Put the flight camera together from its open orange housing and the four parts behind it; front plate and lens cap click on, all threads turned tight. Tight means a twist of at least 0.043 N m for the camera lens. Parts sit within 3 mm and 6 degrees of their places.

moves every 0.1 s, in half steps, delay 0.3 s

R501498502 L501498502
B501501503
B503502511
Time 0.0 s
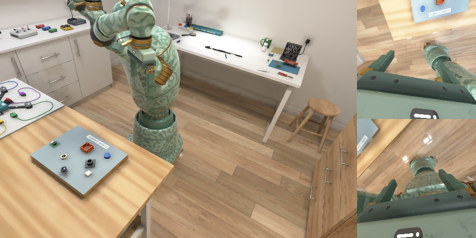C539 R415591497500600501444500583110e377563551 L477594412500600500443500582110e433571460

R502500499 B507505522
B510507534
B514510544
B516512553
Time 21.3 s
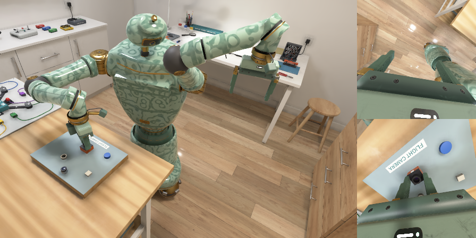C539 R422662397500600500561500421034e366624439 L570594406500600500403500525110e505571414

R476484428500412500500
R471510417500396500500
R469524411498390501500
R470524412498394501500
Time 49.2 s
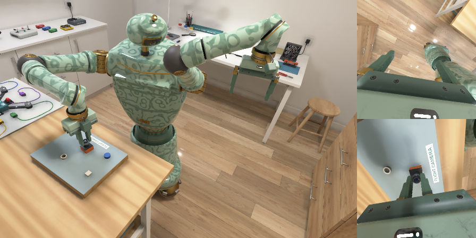C539 R422658398500600500569500573021e365603442 L570594406500600500403500525110e505571414

R500512500502626499500
R500510500502626499500
R498510501502626499500
R498510501502626499500
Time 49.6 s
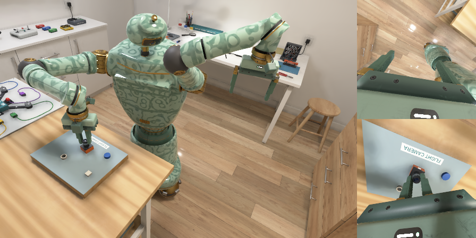C539 R422658398500600500600500492021e365607441 L570594406500600500403500525110e505571414

R498510501502628499500e500540494
R498510501502628499500
R498510501502626499500
R498512501502626499500
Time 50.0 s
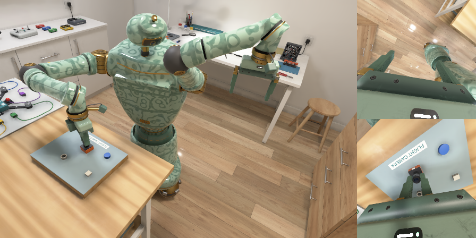C539 R422658398500600500556500417021e365612440 L570594406500600500403499525110e505571414

R498512501502626499500
R498510501502618499500
R498506501503576500500
R498500501503530500510
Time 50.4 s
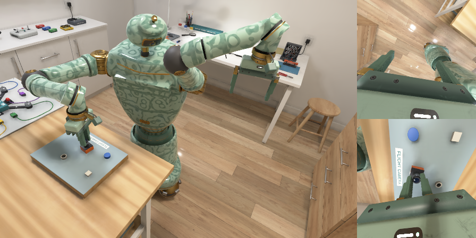C539 R422658398500600499469500405021e365619439 L570594406499600500403499525110e506571414

R498500501500506500509
hold
hold
hold
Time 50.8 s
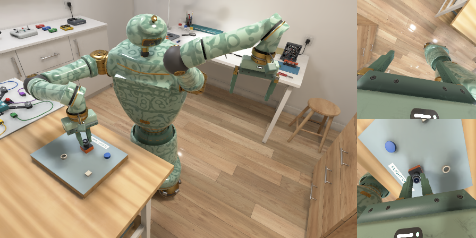C539 R422658398500600500423500436031e366622439 L570595406500600500403499525110e505571414

hold
hold
R501498502500454500500
R501498502500408500500
R500498500500388500500
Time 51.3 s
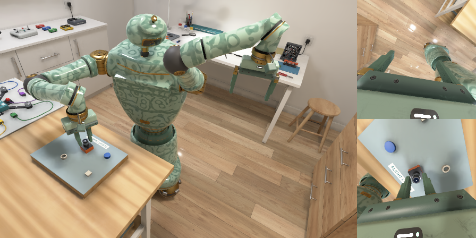C539 R422658398500600500423500436030e366622439 L570594406500600500403500525110e505571414

R500498500498386501500
R501498502498386501500
R501500502498386501500
R500500503498386501500
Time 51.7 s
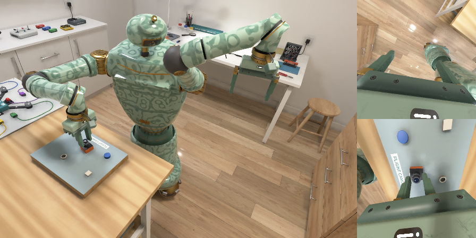C539 R422658397500600500465500406030e365618439 L570594406500600500403500525110e506571414

R498498501498386501500
R500498500500386500500
R500498500500386500500
R501500502498386501500
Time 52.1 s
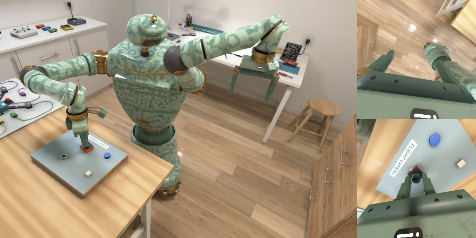C539 R422658398500600500545500411030e365613440 L570594406500600500403500525110e506571414

R501498502498386501500e500488503
R501498502498386501500
R500498500498384501500
R498500501498384501500
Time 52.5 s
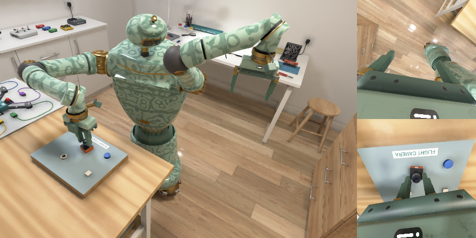C539 R422658397500600500596500472030e365608441 L570594406500600500403500525110e505571414

R498500501500386500500
R501498502500386500500
R501498502500386500500
R501498502498386501500
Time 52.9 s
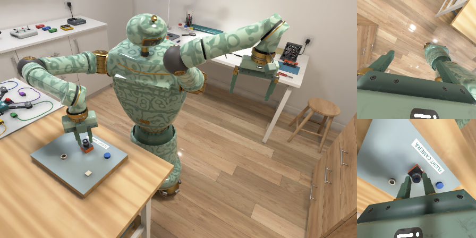C539 R422658397500600500586500552030e365604442 L570594406500600500403500525110e505571414

R498500501498394501500
R500498500498432501500
R500500500500472500500
hold
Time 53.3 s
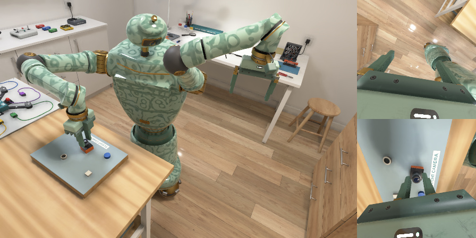C539 R422658398500600500521500598030e365601442 L570594406500600500403500525110e505571414

hold
R500498503500502500485
hold
hold
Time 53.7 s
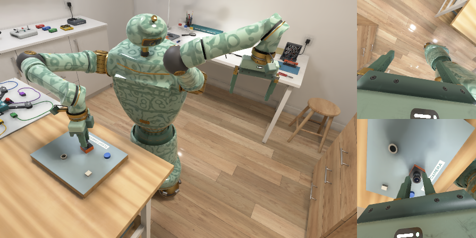C539 R422658397500600500490500599030e365600442 L570594406500600500403500525110e505571414

hold
R500500500500508500493
R500506500500548500504
R501514502500592500500
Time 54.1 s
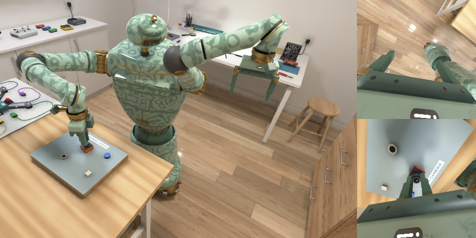C539 R422658398500600500490500600021e365600443 L570594406500600500403500525110e505571414

R501514502502614499500
R501514502502620499500
R501514502502622499500
R500514503502622499500
